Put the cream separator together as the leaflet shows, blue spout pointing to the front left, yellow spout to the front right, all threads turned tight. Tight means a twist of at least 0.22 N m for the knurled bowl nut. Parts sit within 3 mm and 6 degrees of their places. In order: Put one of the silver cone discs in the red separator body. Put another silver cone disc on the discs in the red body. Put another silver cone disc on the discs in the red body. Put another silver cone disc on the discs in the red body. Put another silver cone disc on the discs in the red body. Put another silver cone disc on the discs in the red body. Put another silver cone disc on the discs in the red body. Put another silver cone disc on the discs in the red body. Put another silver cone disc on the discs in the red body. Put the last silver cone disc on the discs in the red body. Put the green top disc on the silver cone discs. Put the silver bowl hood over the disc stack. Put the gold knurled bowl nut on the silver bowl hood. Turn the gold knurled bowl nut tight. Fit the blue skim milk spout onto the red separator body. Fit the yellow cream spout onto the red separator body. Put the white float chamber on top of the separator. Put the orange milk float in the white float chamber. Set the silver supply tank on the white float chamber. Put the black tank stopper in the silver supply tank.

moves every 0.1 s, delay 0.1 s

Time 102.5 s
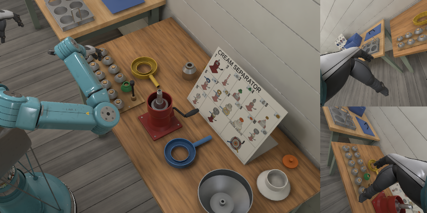C553 R424767507500600500545500589096t515488623i521606624m504606625e449749428 L335761553500600500455500411096t515512623i521394624m504394625e255740532

hold
R500497500e497501500 L500496500e502502498
R500489500e492500501 L500489500e506503494
R500481499e488496501 L500482499e509501491
R499479499e486493501 L499480499e509498489
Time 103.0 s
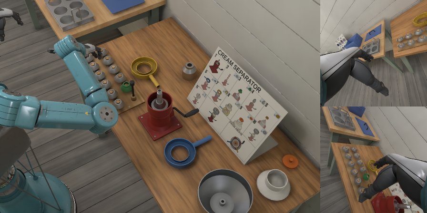C553 R425763507500600500545500589096t515488623i521606624m504606625e446749429 L335756553500600500455500411096t515512623i521394624m504394625e258740530

R500484500e487495501 L500484500e509499490
R500493501e488502502 L501492501e509505492
Re492506502 Le507508495
hold
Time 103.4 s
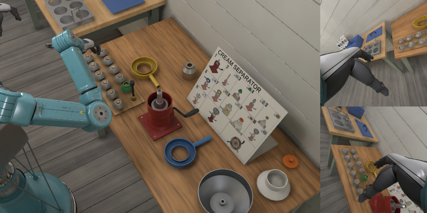C553 R424759507500600500545500589096t515488623i521606624m504606625e441748429 L335752553500600500455500411096t515512623i521394624m504394625e261741527

L500500500
hold
hold
B503498497
B509492490
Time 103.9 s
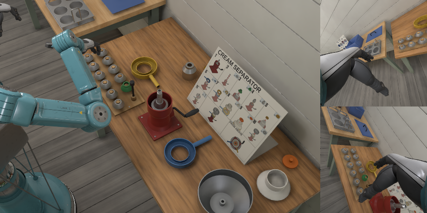C553 R424759507500600500545500589096t515488623i521606624m504606625e441749429 L335752553500600500455500411096t515512623i521394624m504394625e262742527

B516485480
B524477470
B531471462
B536465455
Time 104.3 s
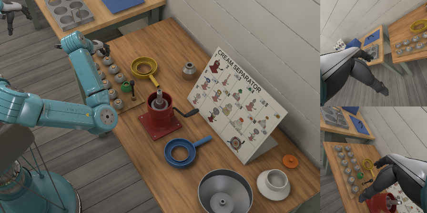C553 R440759503500600500552500586096t515488623i521606624m504606625e454749424 L354752556500600500448500414096t515512623i521394624m504394625e283741536

B540460450
B544456445
B547454442
B548453440
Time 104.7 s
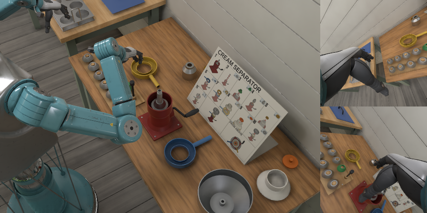C553 R476759491500600500564500577096t515488623i521606624m504606625e478749410 L399752557500600500436500423096t515512623i521394624m504394625e328741549

B547453440
B545454441
B543457445
B540461450
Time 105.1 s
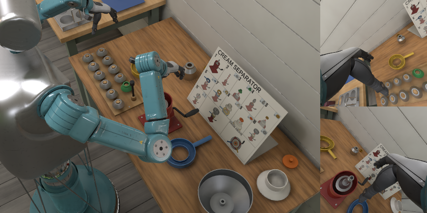C553 R514759471500600500577500564096t515488623i521606624m504606625e500749390 L450752549500600500423500436096t515512623i521394624m504394625e378741554

B536466456
B530471463
B523478471
L498499500 B516485479
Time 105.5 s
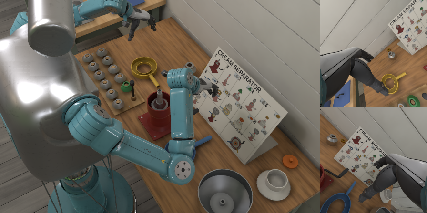C553 R538759453500600500585500553096t515488623i521606624m504606625e513749376 L485752538500600500415500447096t515512623i521394624m504394625e410741553

B509492489
hold
hold
hold
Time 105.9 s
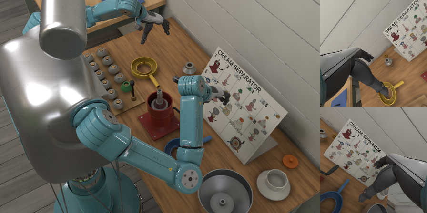C553 R543759448500600500586500551096t515488623i521606624m504606625e515749373 L492752535500600500414500449096t515512623i521394624m504394625e415741552

hold
hold
hold
hold
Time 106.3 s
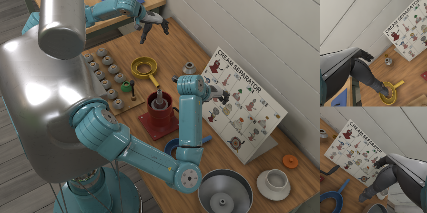C553 R542759448500600500586500551096t515488623i521606624m504606625e515749373 L491752535500600500414500449096t515512623i521394624m504394625e415741552

L494509501500498500500t500498501i500502501m500503500
L487520503500495500500t500492501i500508501m500508500
L478532505500493500500t500489501i500511501m500512500
L473539506500491500500t500488500i500512500m500512500
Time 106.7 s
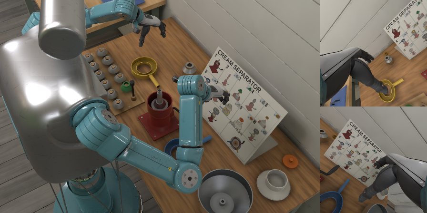C553 R542759448500600500586500551096t515488623i521606624m504606625e515749373 L486759536500600500417500444087t515504624i521403626m504402625e408745552

L471543506500490500500t500489500i500511500m500512500
L470544506501490500500t500492501i500505501m500503500
L470545506501490500500t500497500i500501500m500501500
L470545506500490499500t500495500i500502500m500502500
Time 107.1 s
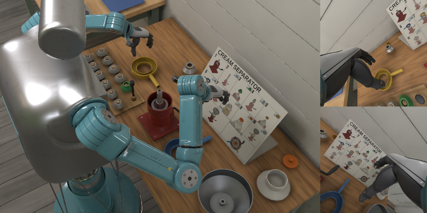C553 R542759448500600500586500551096t515488623i521606624m504606625e515749373 L472780539501600501428501431067t516493625i521412626m504410625e391750550

L470545506500490499500t500484499i500510500m500507500
L470545506500490500500t499500500i500501500m500503500e466499494
L470545506500490500500
L470544506501490500500t500508500
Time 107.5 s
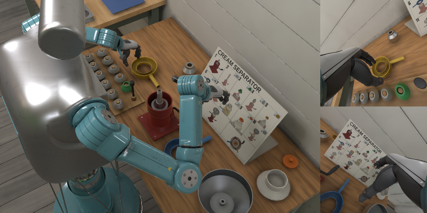C553 R542759448500600500586500551096t515488623i521606624m504606625e515749373 L461797541501600501437501422060t515489625i521415626m504415625e376750547

L471543506501490500500m500499500
L473540506500491500500
L479531505500493500500
L485522503501495500500
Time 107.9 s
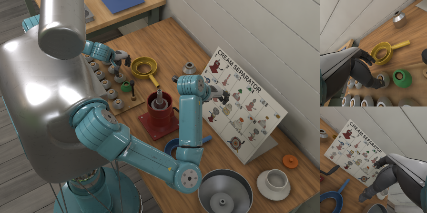C553 R542759448500600500586500551096t515488623i521606624m504606625e515749373 L450813544501600501447502415064t515493625i521414626m504414625e367751543

L492512501
L497504500500499500500
L500500500
hold
L501501500
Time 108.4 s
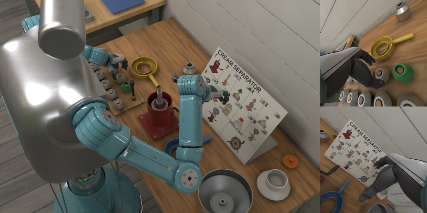C553 R542759448500600500586500551096t515488623i521606624m504606625e515749373 L448816544501600502450502414064t515493625i521414626m504414625e366751542

L501507500
L501514501
L500518501e503505497
L500518501
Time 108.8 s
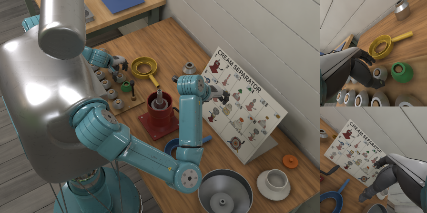C553 R542759448500600500586500551096t515488623i521606624m504606625e515749373 L449821544501600502450502414064t515493625i521414626m504414625e367753541

L500515500
L500511499
hold
hold
